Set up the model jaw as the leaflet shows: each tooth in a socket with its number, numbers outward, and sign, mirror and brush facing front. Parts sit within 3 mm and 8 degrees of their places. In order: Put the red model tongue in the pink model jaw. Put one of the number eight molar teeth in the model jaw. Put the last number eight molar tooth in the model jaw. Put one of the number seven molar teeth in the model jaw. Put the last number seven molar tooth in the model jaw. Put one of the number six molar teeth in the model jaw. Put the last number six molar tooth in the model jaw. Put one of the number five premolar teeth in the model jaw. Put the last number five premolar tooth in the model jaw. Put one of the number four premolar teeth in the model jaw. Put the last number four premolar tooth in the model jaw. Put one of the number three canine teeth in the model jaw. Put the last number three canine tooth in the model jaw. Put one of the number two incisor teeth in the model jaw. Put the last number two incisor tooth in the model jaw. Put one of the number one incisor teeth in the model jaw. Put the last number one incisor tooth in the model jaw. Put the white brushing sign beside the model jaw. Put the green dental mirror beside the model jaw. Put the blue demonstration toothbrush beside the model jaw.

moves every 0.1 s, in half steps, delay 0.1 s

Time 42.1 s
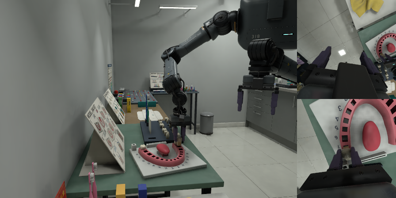C510 R538595489500600500401500485028e533490555 L597542425500600500414500551094e675517458

hold
R500506500
R502512500
R502518502
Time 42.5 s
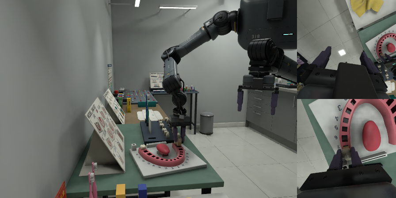C510 R538596489500600500401500485028e534490554 L597542425500600500414500551094e675517458

R500524502
R500528500
R500526500
R500516500
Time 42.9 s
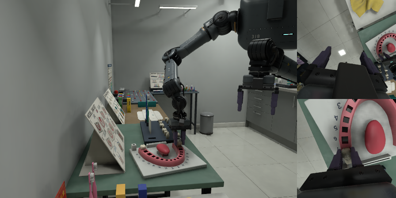C510 R538601489500600500401500485028e535493553 L597542425500600500414500551094e675517458

hold
hold
R500502500500500500515
R500502500500500500513
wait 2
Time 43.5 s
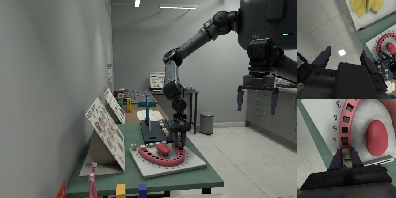C510 R538602489500600500401500485028e535493553 L597542425500600500414500551094e675517458

hold
R500500500
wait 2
R498472502
R499444506
